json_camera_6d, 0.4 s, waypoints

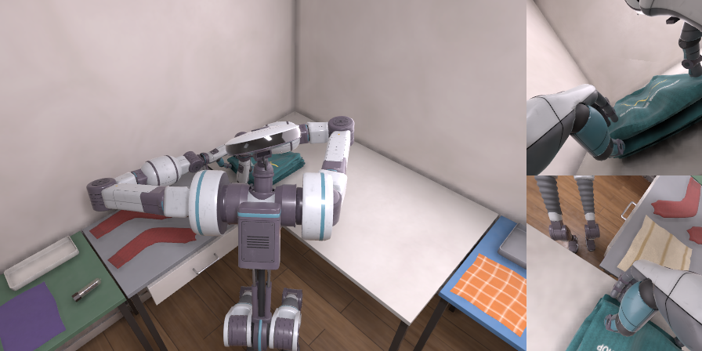R -37 30 1809, 48 32 82, -56 83 1, 39, tips 21 29 153, 30 88 155, 6 87 154. L -166 -81 1936, 47 32 82, -57 82 0, 40, tips 21 -27 154, 30 -87 155, 6 -88 154. Base. Camera 1292, -5 -75 -66
{"right": {"position": [-0.037, 0.030, 1.809], "rotation": [0.671, 0.465, -0.577, -0.564, 0.826, 0.010], "gripper": 0.039, "thumb": [0.021, 0.029, 0.153], "index": [0.030, 0.088, 0.155], "middle": [0.006, 0.087, 0.154]}, "left": {"position": [-0.166, -0.081, 1.936], "rotation": [0.675, 0.471, -0.568, -0.570, 0.821, 0.004], "gripper": 0.040, "thumb": [0.021, -0.027, 0.154], "index": [0.030, -0.087, 0.155], "middle": [0.006, -0.088, 0.154]}, "base": [0.000, 0.000, 0.000]}

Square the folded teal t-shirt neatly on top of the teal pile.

{"right": {"position": [-0.058, 0.025, 1.782], "rotation": [0.672, 0.468, -0.574, -0.569, 0.823, 0.005], "gripper": 0.038, "thumb": [0.021, 0.028, 0.153], "index": [0.030, 0.087, 0.155], "middle": [0.006, 0.087, 0.154]}, "left": {"position": [-0.181, -0.082, 1.918], "rotation": [0.675, 0.470, -0.569, -0.570, 0.822, 0.004], "gripper": 0.039, "thumb": [0.021, -0.028, 0.154], "index": [0.030, -0.087, 0.155], "middle": [0.006, -0.088, 0.154]}, "base": [0.000, 0.000, 0.000]}
